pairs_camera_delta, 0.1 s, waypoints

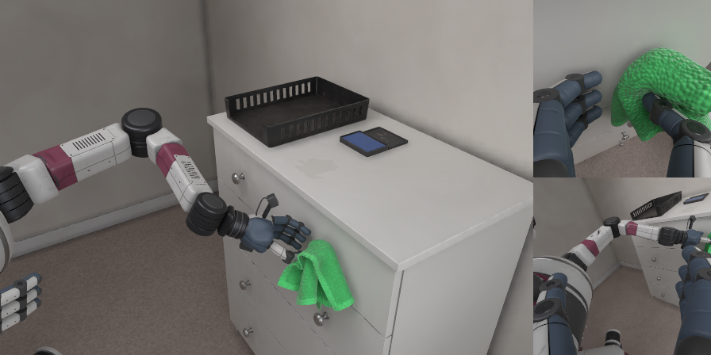R -384 132 613, 23 -44 87, 94 34 -8, 126, tips 0 -75 145, 23 74 147, 0 74 147, -23 74 147. L 79 158 1039, 89 34 30, 10 50 -86, 47, tips 0 33 145, 23 -31 147, 0 -32 146, -23 -31 146. Camera 726, -2 -86 -51

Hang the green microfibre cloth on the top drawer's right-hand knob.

R: position x=+0 y=+0 z=+0 rotation rx=+0.1 ry=+0.0 rz=+0.2 | L: position x=+0 y=+0 z=+0 rotation rx=-0.2 ry=-0.3 rz=-0.3 grip=+1 thumb thumb_x=+0 thumb_y=+0 thumb_z=+0 index index_x=+0 index_y=+0 index_z=+0 middle middle_x=+0 middle_y=+0 middle_z=+0 ring ring_x=+0 ring_y=+0 ring_z=+0
